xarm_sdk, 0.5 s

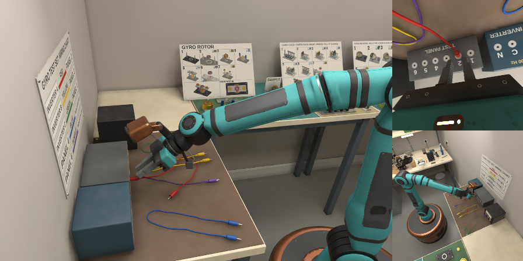R 771 -113 81, 77 15 -62, -19 98 0, 22. Base. Camera 638 604 663, -4 -86 -51, -100 3 4
arm.set_servo_cartesian([770.8, -112.6, 80.9, 179.8, 51.5, -169.0])
arm.set_gripper_position(174)
base.move(0.0, 0.0, 0.0)

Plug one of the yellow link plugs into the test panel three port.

arm.set_servo_cartesian([723.9, -149.4, 120.4, 178.7, 47.3, -186.8])
base.move(0.2, 0.0, 0.0)
